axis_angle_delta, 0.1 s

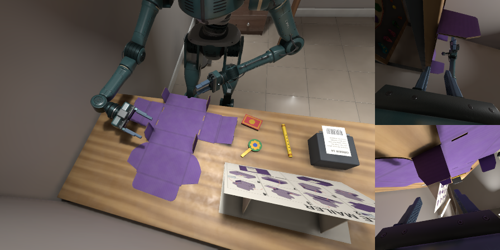R 621 -156 107, 15 91 -38, -98 20 10, 80. L 320 1 22, 69 -72 1, 1 2 100, 35. Base. Camera 871 192 726, -42 -24 -88, -27 95 -13

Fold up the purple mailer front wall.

right position: 0.1 0.5 -0.4; rotation: 0.39 0.66 -0.65 4.6
left position: 1.0 -5.5 -1.1; rotation: 0.62 0.46 -0.63 0.3
base: 0.0 0.0 0.0
